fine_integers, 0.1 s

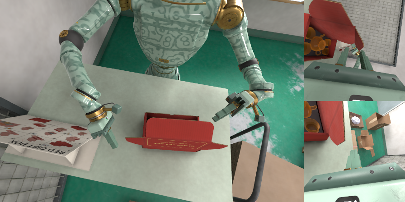R 690 -96 194, 55 53 -64, 71 10 70, 0. L 511 258 253, 67 -74 -11, 2 -13 99, 34. Base. Camera 754 41 771, -43 -7 -90, -22 97 4
69021,-9600,19437,15710,22081,12427,0,51125,25845,25264,16214,5633,5995,3438,0,0,0

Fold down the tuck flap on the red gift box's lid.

69067,-9627,19399,15717,22084,12420,0,51730,25542,26651,18289,3928,7638,3137,4,-1,3
